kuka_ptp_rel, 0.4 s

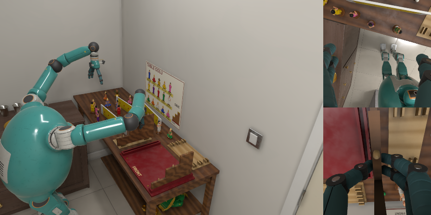R joints 106 58 -74 80 100 -95 -31, 560 -201 1022, 0 0 -100, 22 98 0, 6, tips 0 -12 145, 12 11 146, -12 11 146. L joints 131 63 -77 71 -67 115 -49, 505 233 1236, 0 0 -100, 0 -100 0, 126, tips 0 75 145, 12 -74 147, -12 -74 147. Torso joints 451. Base. Camera -378 -1313 1907, 64 62 -45, 72 -69 5

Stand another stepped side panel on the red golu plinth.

R: PTP_REL {A1 -1.02, A2 0.90, A3 0.41, A4 -1.81, A5 0.19, A6 0.19, A7 -2.85}
R: GRIP(0.0)
